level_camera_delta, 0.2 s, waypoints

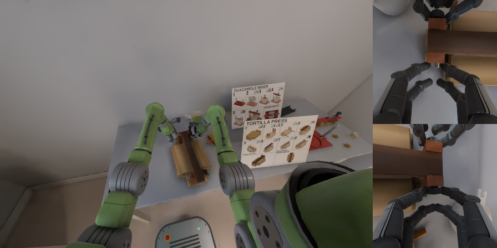R 45 639 514, -41 89 23, -27 -35 90, 19, tips 18 -19 146, 18 16 144, -18 5 140, -18 -4 140. L -79 637 474, 29 95 10, 30 0 -95, 19, tips 18 18 147, 18 -17 147, -18 -12 145, -18 11 145. Base. Camera 730, 0 74 68, 100 0 0

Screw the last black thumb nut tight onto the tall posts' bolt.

R500499499467500489485t500532483i500462478m500475484r500525484 L500500500500500500485t500494498i499511496m500502499r500498499 B500500500
